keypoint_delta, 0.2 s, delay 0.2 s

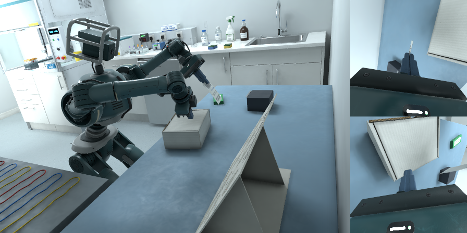R -1 408 999, 16 83 53, 24 -55 80, 0. L 89 335 1188, 52 75 -40, -71 64 28, 0. Base. Camera 546, -6 37 93, 99 15 0

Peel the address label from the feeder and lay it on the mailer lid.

R500500500499502496501497503 L397512438520486500513490505 B500500500
